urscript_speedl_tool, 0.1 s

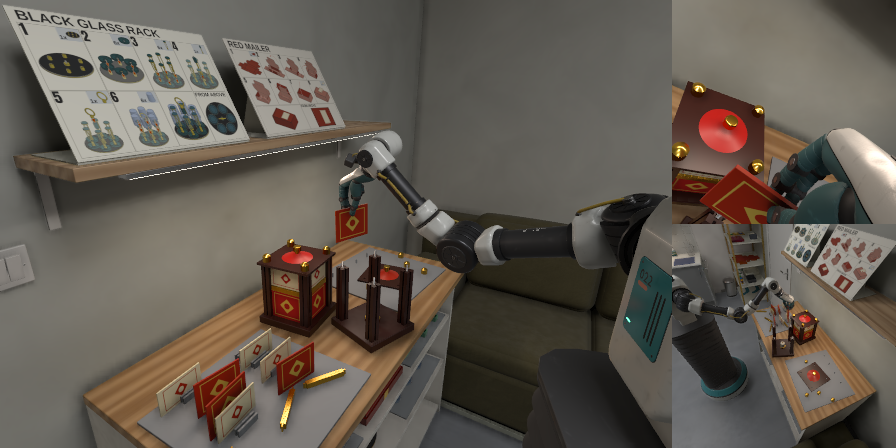R 43 323 1041, -1 100 2, -64 -2 77, 0, tips 15 40 124, 24 55 125, 5 54 125, -10 43 56, -22 42 50. Base. Camera 724, 0 33 94, 100 0 0

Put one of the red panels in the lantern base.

speedl(in_tool([-0.126, 0.051, 0.177, 0.00, 0.00, 0.00]), a=5)
rq_move(255)
set_thumb([0.000, 0.000, 0.000])
set_index([0.000, 0.000, 0.000])
set_middle([0.000, 0.000, 0.000])
set_ring([0.000, 0.000, 0.000])
set_little([0.000, 0.000, 0.000])
set_base([0.000, 0.000, 0.00])
